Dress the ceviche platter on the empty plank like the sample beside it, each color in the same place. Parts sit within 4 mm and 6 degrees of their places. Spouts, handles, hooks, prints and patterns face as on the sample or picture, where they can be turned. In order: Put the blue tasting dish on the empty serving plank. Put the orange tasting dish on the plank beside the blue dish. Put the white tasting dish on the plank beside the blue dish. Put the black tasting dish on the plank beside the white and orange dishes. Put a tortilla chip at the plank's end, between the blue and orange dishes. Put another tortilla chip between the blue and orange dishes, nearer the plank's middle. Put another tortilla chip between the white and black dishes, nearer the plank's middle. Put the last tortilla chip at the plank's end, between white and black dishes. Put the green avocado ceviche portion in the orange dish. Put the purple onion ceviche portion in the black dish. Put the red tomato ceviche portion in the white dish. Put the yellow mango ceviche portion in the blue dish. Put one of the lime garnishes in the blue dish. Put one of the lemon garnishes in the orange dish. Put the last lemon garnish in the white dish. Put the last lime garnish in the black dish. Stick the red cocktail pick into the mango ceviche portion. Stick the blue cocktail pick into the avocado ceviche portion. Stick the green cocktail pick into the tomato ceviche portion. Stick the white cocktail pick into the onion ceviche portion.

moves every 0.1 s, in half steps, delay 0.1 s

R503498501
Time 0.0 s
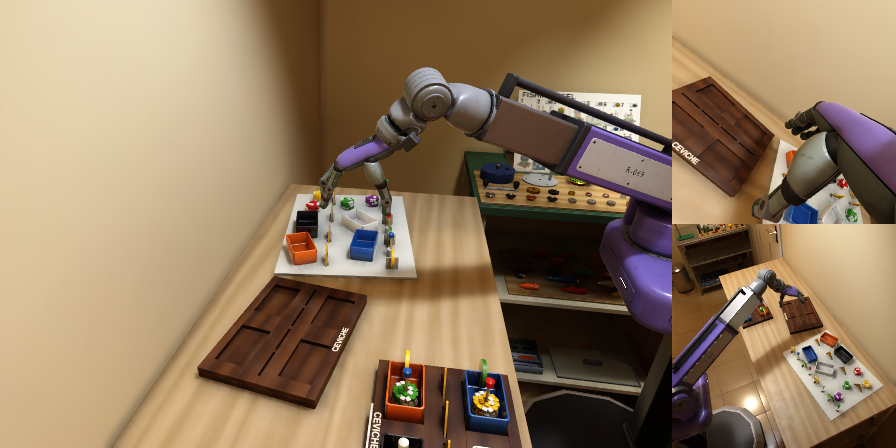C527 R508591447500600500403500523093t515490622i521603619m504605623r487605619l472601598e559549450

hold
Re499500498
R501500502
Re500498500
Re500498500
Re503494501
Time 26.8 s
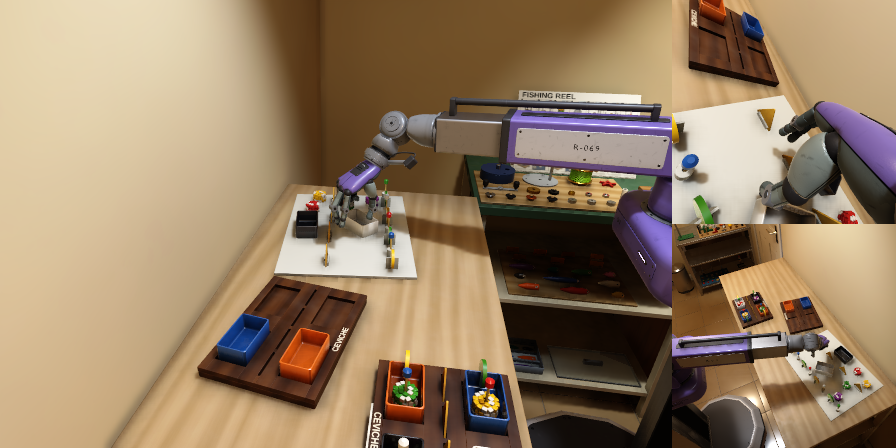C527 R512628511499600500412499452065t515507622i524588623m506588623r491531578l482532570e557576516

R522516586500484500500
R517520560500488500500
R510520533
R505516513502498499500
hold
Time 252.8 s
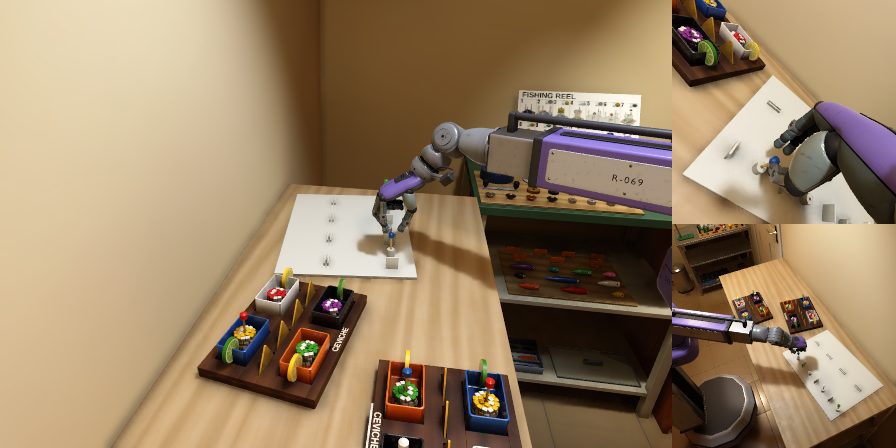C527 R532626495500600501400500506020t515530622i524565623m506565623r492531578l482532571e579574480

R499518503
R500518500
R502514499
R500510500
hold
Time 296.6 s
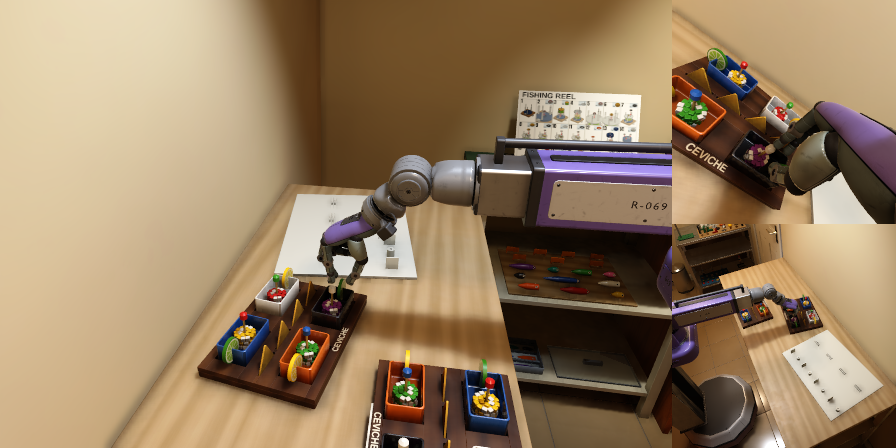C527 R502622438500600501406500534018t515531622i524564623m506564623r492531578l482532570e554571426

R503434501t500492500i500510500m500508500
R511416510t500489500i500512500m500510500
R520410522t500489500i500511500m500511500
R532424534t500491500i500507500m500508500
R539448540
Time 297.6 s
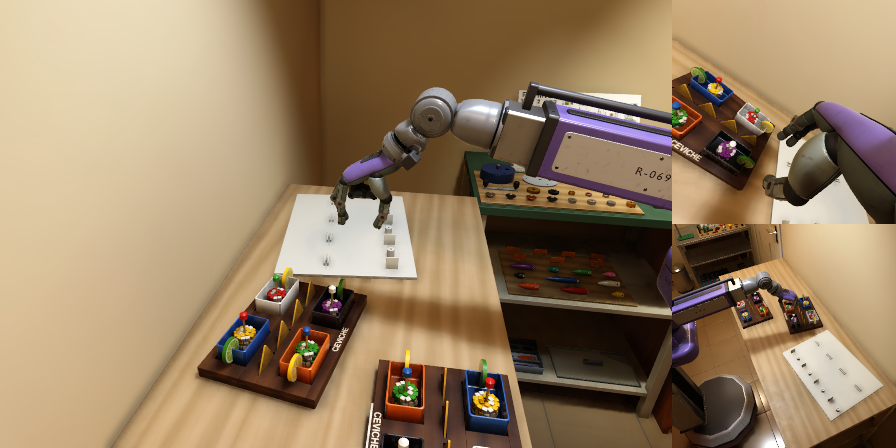C527 R510597446500600500406500534049t515515622i524580623m506580623r492531578l482532570e562551433

hold
hold
hold
hold
hold
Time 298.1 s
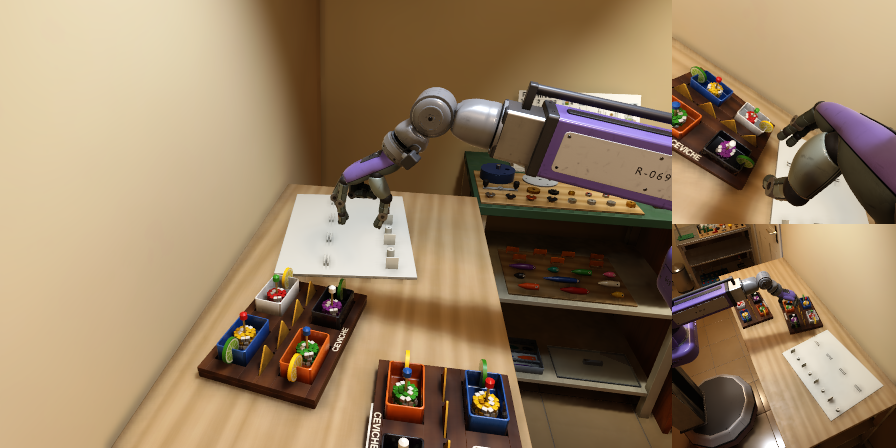C527 R510597446500600501406500534049t515515622i524580623m506580623r492531578l482532570e562551433

hold
hold
hold
hold
hold
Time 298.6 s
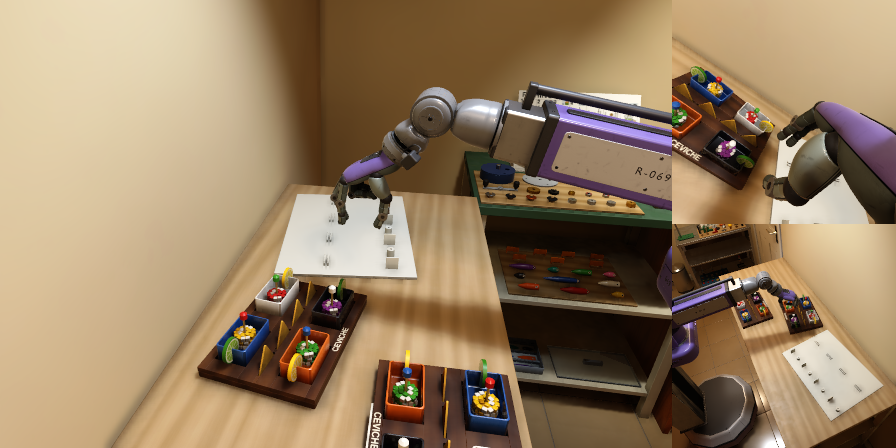C527 R510597446500600501406500534049t515515622i524580623m506580623r492531578l482532570e562551433

done
